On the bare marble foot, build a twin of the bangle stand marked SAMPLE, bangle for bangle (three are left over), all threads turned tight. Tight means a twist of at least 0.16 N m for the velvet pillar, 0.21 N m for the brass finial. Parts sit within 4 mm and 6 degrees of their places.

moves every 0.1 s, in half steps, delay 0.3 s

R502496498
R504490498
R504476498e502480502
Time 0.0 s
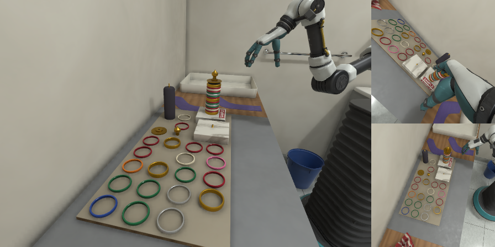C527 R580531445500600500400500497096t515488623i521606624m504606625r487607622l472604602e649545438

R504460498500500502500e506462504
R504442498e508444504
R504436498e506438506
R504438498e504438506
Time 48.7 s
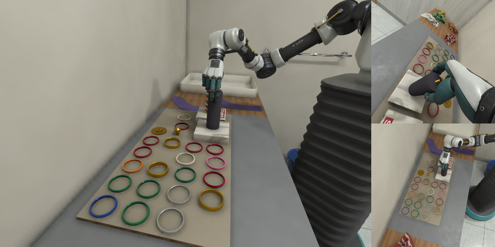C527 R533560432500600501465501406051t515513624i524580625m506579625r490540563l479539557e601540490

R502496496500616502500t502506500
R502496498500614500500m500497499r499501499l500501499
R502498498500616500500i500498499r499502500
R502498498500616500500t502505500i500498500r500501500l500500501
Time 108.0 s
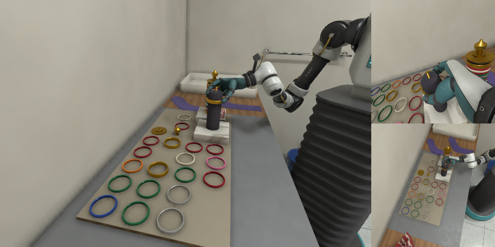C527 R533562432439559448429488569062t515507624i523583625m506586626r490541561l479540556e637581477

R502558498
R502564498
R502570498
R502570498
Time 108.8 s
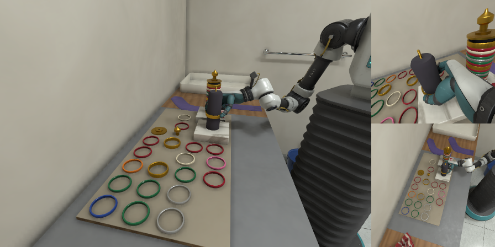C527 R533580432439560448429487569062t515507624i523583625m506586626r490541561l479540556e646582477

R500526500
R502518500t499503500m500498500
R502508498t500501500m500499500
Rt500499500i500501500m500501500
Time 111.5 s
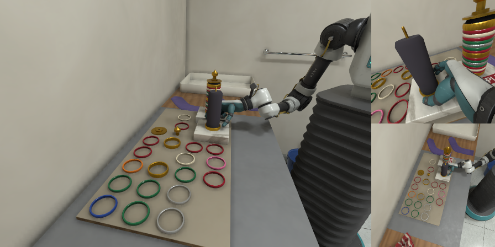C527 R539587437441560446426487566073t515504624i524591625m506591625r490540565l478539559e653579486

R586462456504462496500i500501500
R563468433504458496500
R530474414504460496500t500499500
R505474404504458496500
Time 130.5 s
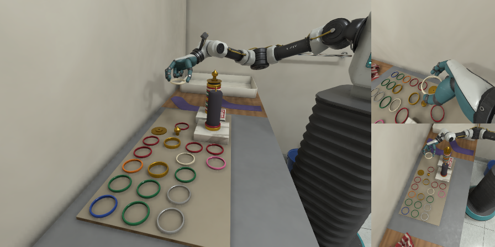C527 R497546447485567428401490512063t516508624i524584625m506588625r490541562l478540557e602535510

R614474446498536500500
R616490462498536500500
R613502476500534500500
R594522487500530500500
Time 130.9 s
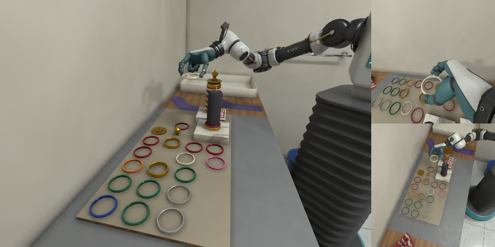C527 R511539436470567432406490531063t516508624i524584625m506588625r490541562l478540557e605538511

R570540495500524498500
R540542496500516498500
R518526497
R506508498502502498500
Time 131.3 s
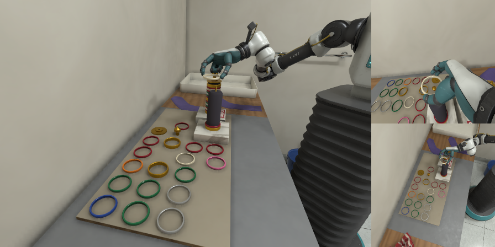C527 R531541433455566440415489552063t516508624i524584625m506588625r490541562l478540557e614556503

hold
hold
hold
hold
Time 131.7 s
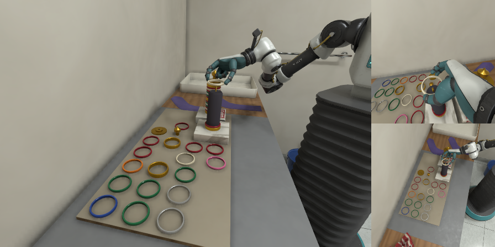C527 R533544433453566442417490555063t516508624i524584625m506588625r490541562l478540557e618563498

hold
R500498494
R498500492
hold
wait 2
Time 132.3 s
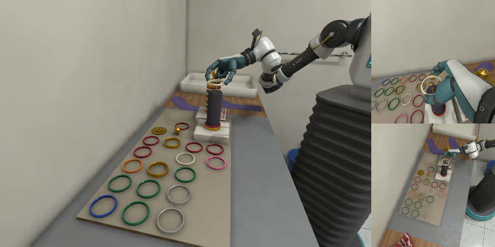C527 R533544433454567442417490555063t516508624i524584625m506588625r490541562l478540557e618563498

R504516496
R504532496
R504546494
R504544496
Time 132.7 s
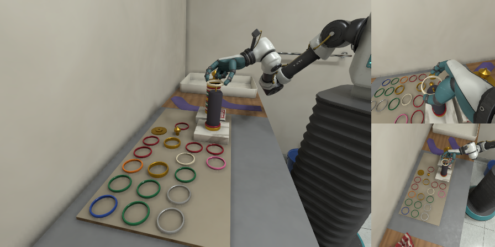C527 R533545432454567442417490555063t516508624i524584625m506588625r490541562l478540557e618564496

R502546496
R502550498
R502564498
R502580498t498503500i500499500
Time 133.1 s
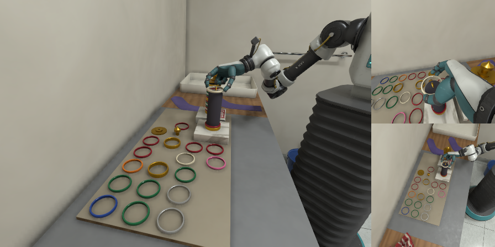C527 R533553432454567442417490555063t516508624i524584625m506588625r490541562l478540557e625570493

R502590496t498500500m501497500r500500502l500500502
R502588496
R502558498m501497500
Rm500496500r500500502
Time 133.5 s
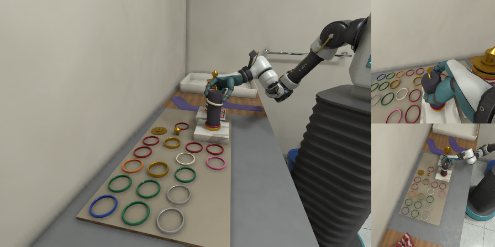C527 R533564432454567442417490555059t516511624i524584625m506586625r490541562l478540557e631573491

R502500498l501499501
Rm499495500
Rt500497500i500502500m499498500
Rt500491500i500509500m499506500
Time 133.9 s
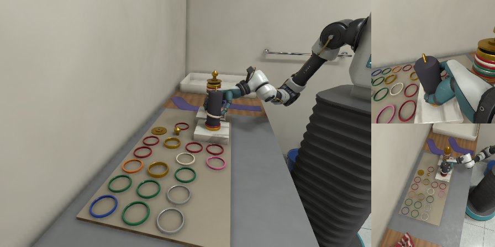C527 R533576432453567442417490555059t515511624i524584625m507585625r490541564l478540559e638577488

R502496498m500507500
Ri500506500m500507499
Rt500497500m500503500
hold
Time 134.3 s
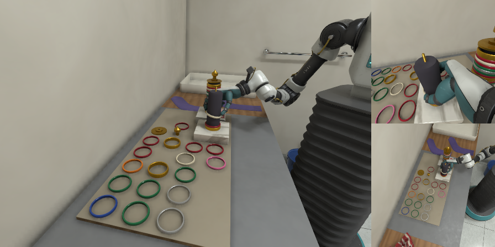C527 R533576432453567442417490555064t515508624i524586625m506586626r490541566l479539559e638577488

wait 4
R500498500
hold
hold
hold
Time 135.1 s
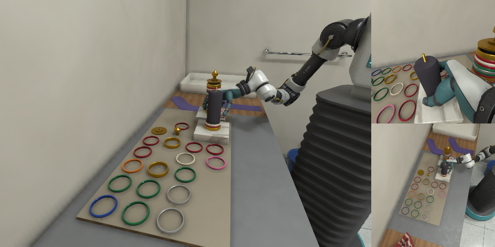C527 R533576432454567442417490555077t515501624i524592625m506593626r490541566l479539559e638576489

R515480515500504500500
R526460531500508502500
R536432542500516502500
R536412538498526502500
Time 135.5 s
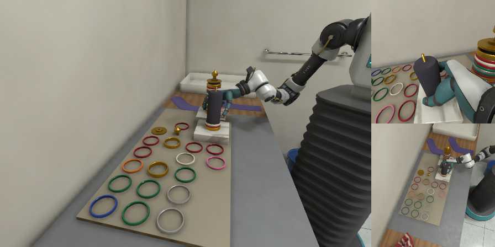C527 R534576433453567442417490556077t515501624i524592625m506593626r490541566l479539559e638576490

R533392528498532502500
R525384517498536502500
R514380509498536502500
R500382506498538502500
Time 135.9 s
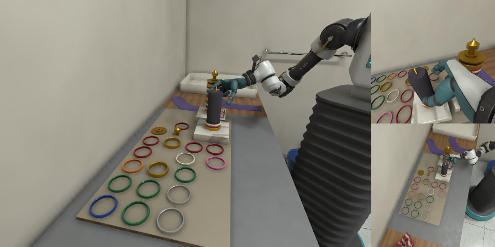C527 R539564440446566447425490565077t515501624i524592625m506593626r490541566l479539559e636569500

R468402496500536500500
R435430483502532496500
R408474468504524494500
R400504459504518496500
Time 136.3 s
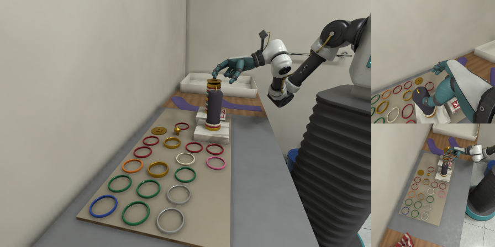C527 R540542444434564460442490581077t515501624i524592625m506593626r490541566l479539559e626576481

R404516457502514498500
R416510458500510500500
R447500473500506502500
hold
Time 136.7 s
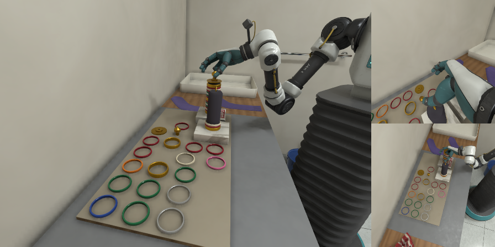C527 R523539439431567472454490588077t515501624i524592625m506593626r490541566l479539559e612574453

hold
hold
hold
hold
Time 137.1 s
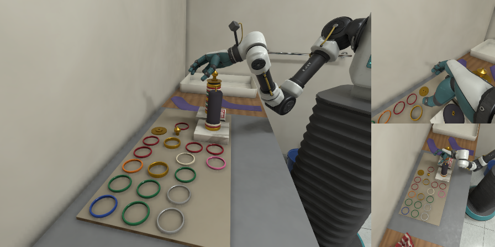C527 R514540434430567475457490590077t515501624i524592625m506593626r490541566l479539559e607570444

R502498498
B502503498
B504509493
B508517488
B511523483
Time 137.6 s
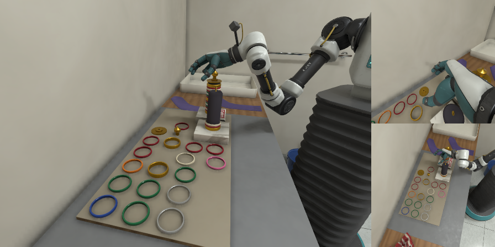C527 R514540434430567475458490590077t515501624i524592625m506593626r490541566l479539559e608570444

B515530478
B518536473
B521542469
B524547465
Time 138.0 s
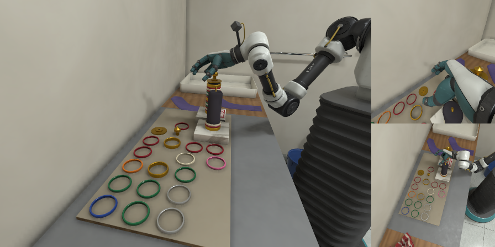C527 R516539432429567478462490592077t515501624i524592625m506593626r490541566l479539559e610570437

B527552462
B529557458
B531560456
B533563453
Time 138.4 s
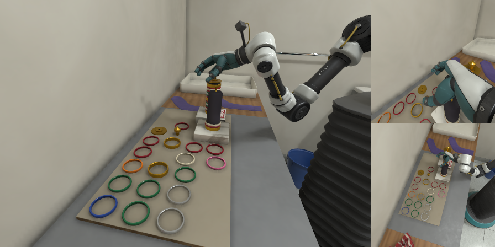C527 R520540428427567485471490595077t515501624i524592625m506593626r490541566l479539559e614570423

B534565452
B535566451
B536568450
B536568449
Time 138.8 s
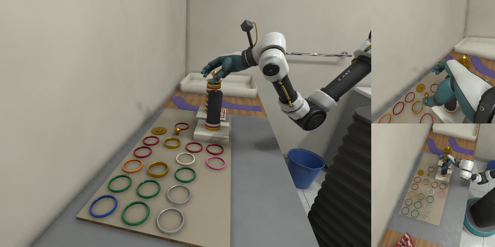C527 R524539421426567493482490598077t515501624i524592625m506593626r490541566l479539559e616570409

B535568449
B535567450
B534564452
B532561454
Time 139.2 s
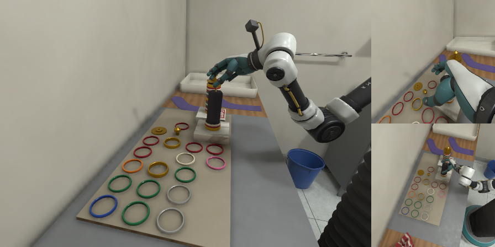C527 R527540413426567504496490599077t515501624i524592625m506593626r490541566l479539559e617570388

B531559456
B528555460
B526550463
B523545466
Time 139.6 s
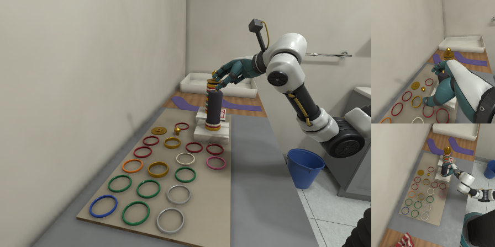C527 R529540404427567515511490599077t515501624i524592625m506593626r490541566l479539559e614570364

R504496500 B521541469
B517535474
B514528480
B510522484
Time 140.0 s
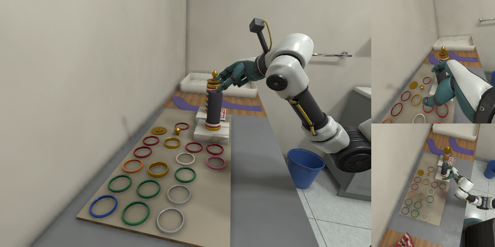C527 R530540398429567522521490597077t515501624i524592625m506593626r490541566l479539559e611570349

B507515489
B504508494
hold
hold
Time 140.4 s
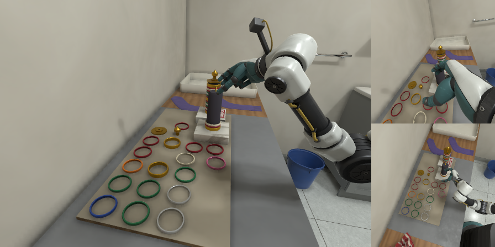C527 R530540394430567525525490596077t515501624i524592625m506593626r490541566l479539559e609570343

hold
hold
hold
hold
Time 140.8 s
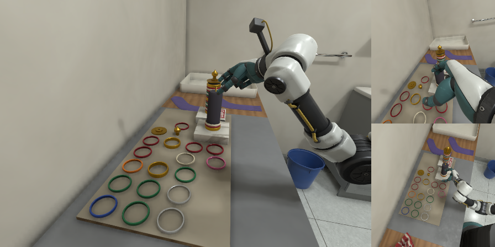C527 R530540395430567526526490596077t515501624i524592625m506593626r490541566l479539559e608570342

hold
hold
R506522500500512500500t500503500
R508550504500524500500t500501500i500499500m500499500
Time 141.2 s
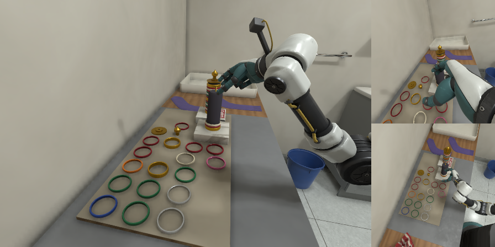C527 R530540394430567526526490596077t515501624i524592625m506593626r490541566l479539559e608570341

R506578508500536500500
R505588514500540500500
R499604518500544500500
R495612522500544500500
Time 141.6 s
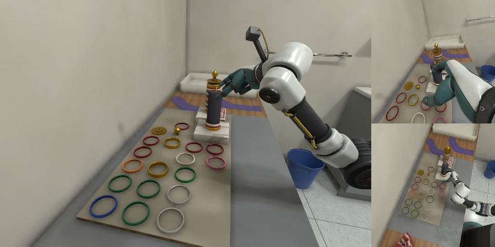C527 R531546395433567532535490593075t515502624i524592625m506592626r490541566l479539559e609572339

R493618520500544500500
R495620516500544500500
R498612508500544500500
R502604500500544500500
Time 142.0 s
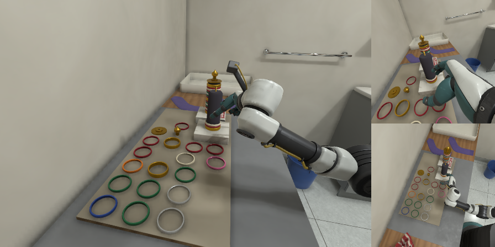C527 R531566400445567549559490580075t515502624i524592625m506592626r490541566l479539559e610573335

R506590490500540502500
R509576486500532502500
R507544488500520500500
hold
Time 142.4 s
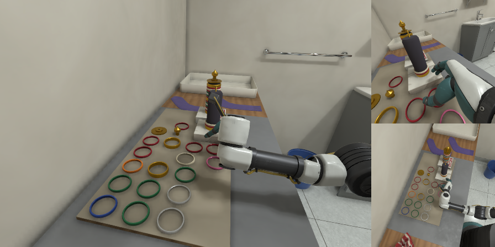C527 R531587402461567563579490560075t515502624i524592625m506592626r490541566l479539559e605571332

R502498496
R502496498
hold
hold
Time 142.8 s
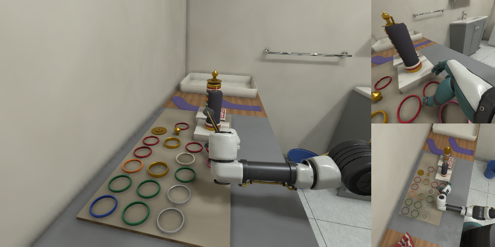C527 R532595400469567568586490550075t515502624i524592625m506592626r490541566l479539559e600567331

hold
R498510500
R498524500
R498534500
R500532498t500506500i500495500m500495500
R500530498
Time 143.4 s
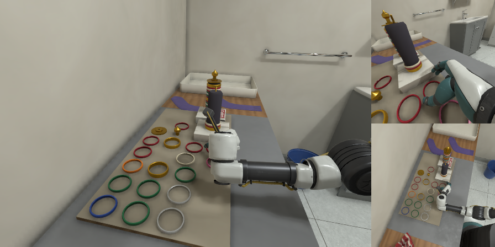C527 R532597401469567567586490550075t515502624i524592625m506592626r490541566l479539559e600567331

R502528498t500506500i500495500m500495500
R504520498t499505500i500495500m500495500
Rt498505500i500498500m500498499l500500499
Rm499497499r500500498l500500498
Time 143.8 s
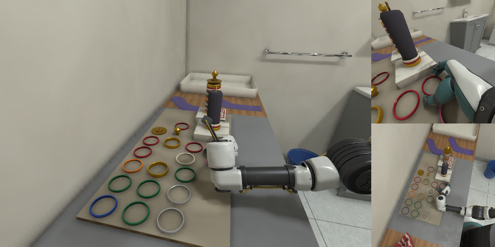C527 R531603400468566568586490550066t517506624i524587625m506588626r490541566l479539559e599566331

Rt496506500m498497500r500500497
Rm498496500l500500498
hold
hold
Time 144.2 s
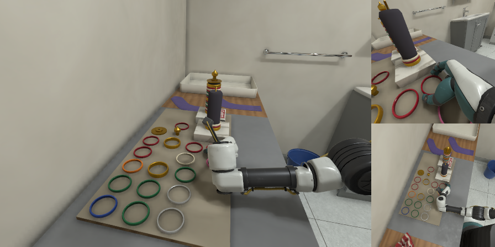C527 R531603400467566567586491551064t519507624i524584625m508588625r491541564l479539558e599567331

R504508504
R502500504t496505500r499500499l500501499
R502494502
R502486500i500499500
R504474500
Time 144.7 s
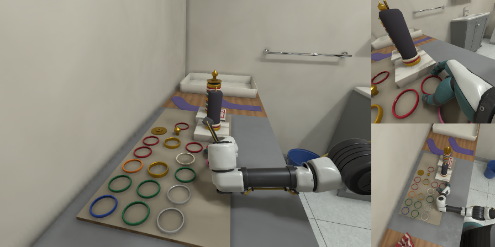C527 R531603400467566567586491551064t519507624i524585625m508588625r491541563l479539557e599567331

R504460498t499504500
R504440494r500500501l501499501
R504424490
R501404484
